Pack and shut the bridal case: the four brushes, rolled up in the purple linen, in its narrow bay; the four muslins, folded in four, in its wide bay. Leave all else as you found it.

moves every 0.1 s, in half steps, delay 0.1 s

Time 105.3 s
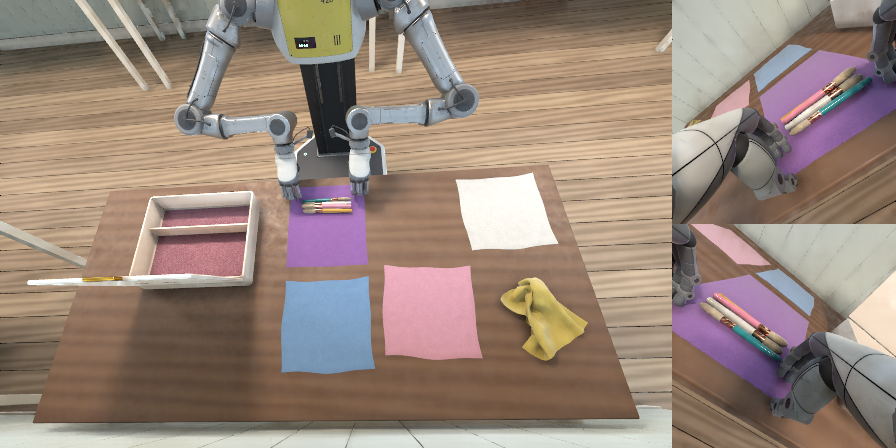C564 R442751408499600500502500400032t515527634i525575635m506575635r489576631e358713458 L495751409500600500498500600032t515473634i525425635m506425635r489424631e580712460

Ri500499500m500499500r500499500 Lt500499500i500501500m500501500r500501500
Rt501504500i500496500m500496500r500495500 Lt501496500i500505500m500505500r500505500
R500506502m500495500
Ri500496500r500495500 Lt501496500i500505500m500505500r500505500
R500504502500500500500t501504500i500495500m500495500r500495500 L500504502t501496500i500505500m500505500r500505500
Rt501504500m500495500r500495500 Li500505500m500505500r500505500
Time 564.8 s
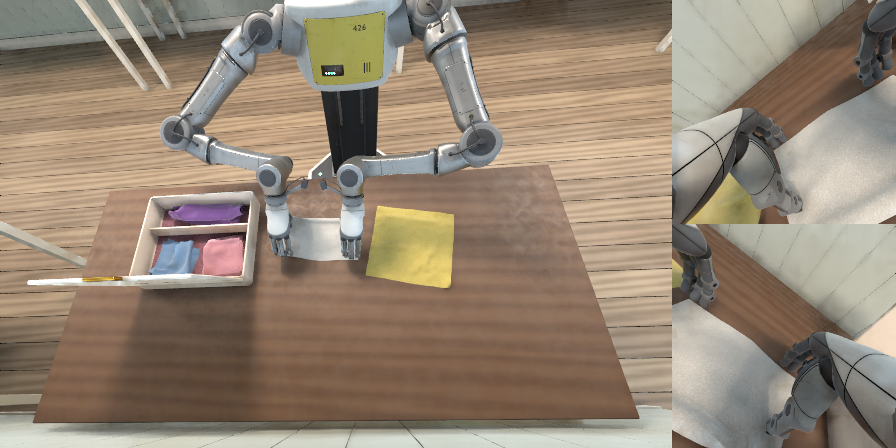C564 R440748359500600499496499400083t511502634i525600636m507601635r488601632e363697428 L488749356500600499503501600084t510499634i525399636m507399636r488399631e577686394

R502514502t500497500i500503500m500503500r500503500 L502514502t500502500i500498500m500498500r500497500
R502510502t499495500i500504500m500505500r500505500 L500510502t499505500i500495500m500495500r500495500
L500506502t499505500i500494500m500494500r500494500
R500502502t500498500 Lt499505500
hold
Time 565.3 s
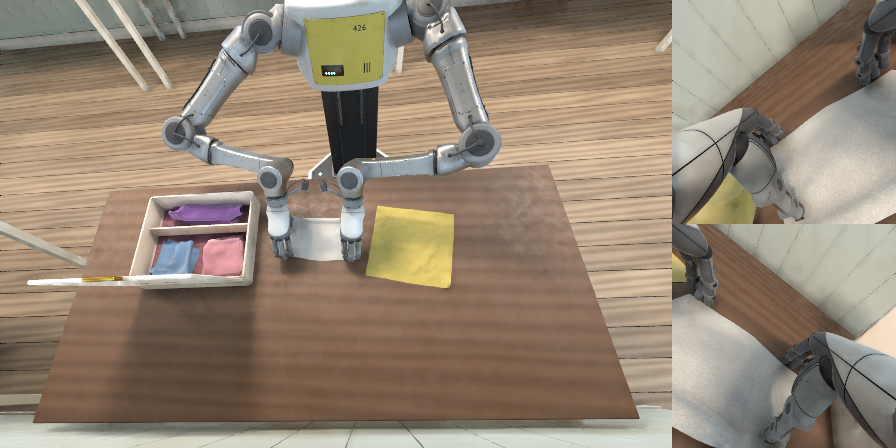C564 R440750359500600499496499400094t510496634i525606636m507606635r488607632e363698429 L488751356500600499503501600099t509507634i525391635m507392636r488391632e577687394

hold
R502500500
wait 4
R502502500 L502502500
R502504500 L502506500500500498500
R500506502 L502508502
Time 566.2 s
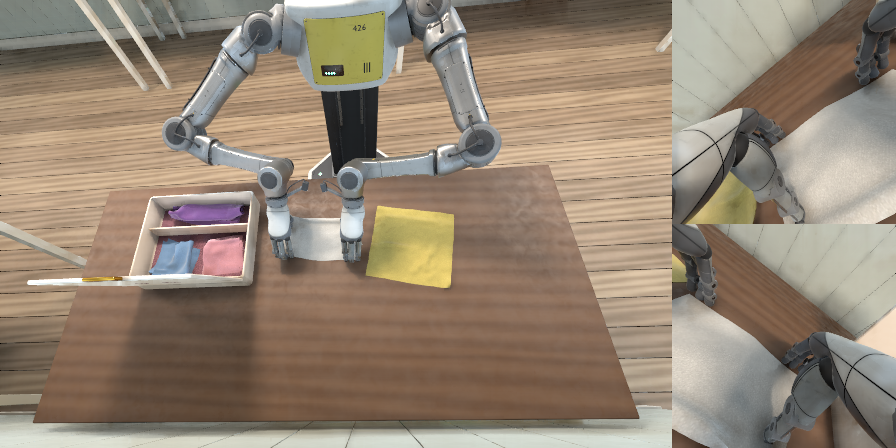C564 R440751359500600499496499400094t510496634i525606636m507606635r488607632e363698429 L488751356500600500503500600101t509507634i525391636m507391636r488390631e577687394

R500506502 L500506502
R500506502 L500508502
R502506502
Lt500499500m500499500
R500506502t500502500i499499500m500499500r500498500 L501506504
Rt500507501i499496501m500498500r500495500
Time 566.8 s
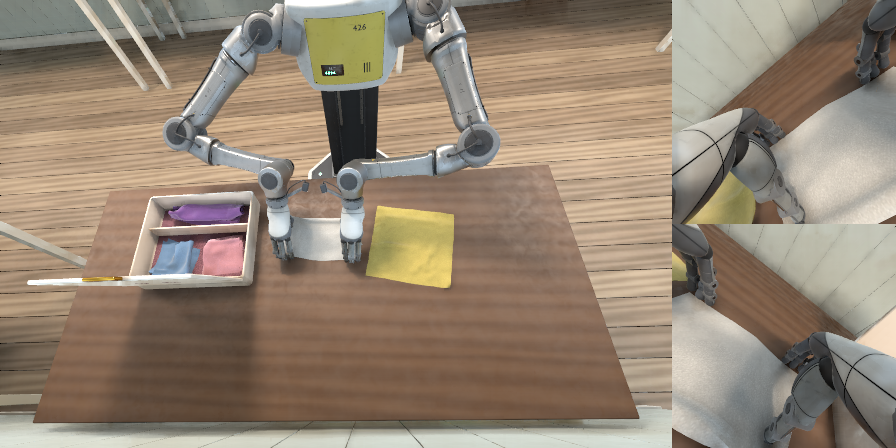C564 R440751359500600499497499400094t510496634i525606636m507607635r488607632e363698429 L488751356501600499503501600101t509508634i525391636m507391635r488390631e576687394

Rt500508501m500497500r500494500
Rt500507501 Lt500499500
Rt500505501i500499500
Rt500503500 Lm499500500
Rt500502500i500501499
Rt500504500i500500499 Lt500497500i500502500m499502500r500502500
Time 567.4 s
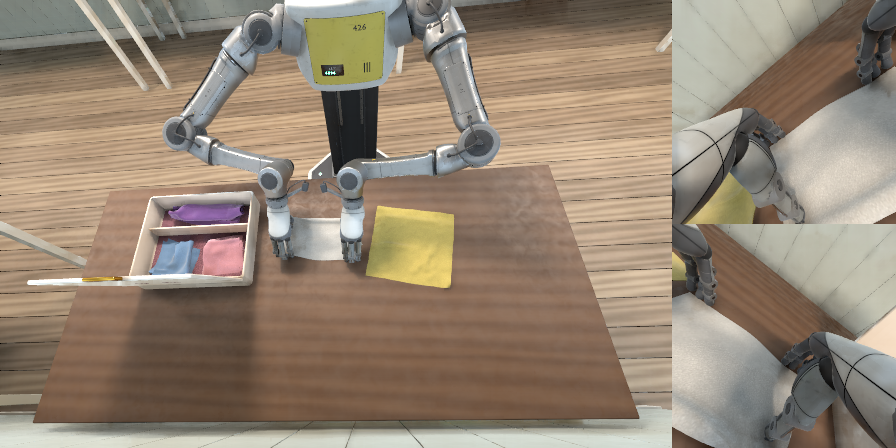C564 R440751359500600500497500400089t510498634i525603636m507604635r488601632e363698429 L488751356500600499503501600101t509508633i525390635m506390635r488390631e577687395

Rt500507501i500497500m500498500r500498500 L501506504t500494501m500502500r500505500
R501506504t500509501i500496500m500497500 L501506506t500487502i500507501m500504500r500506500
R501506506t500510501i500496501m500496500r500498500 L501506508t501478503i499511502m500507501
Rt500511500i500496500m500496500r500498500 Lt501475502i499513502m500508501r500503500
R499506504t500513500i500495500m500496500r500498500 L501508506t500479500i500510501m500506500
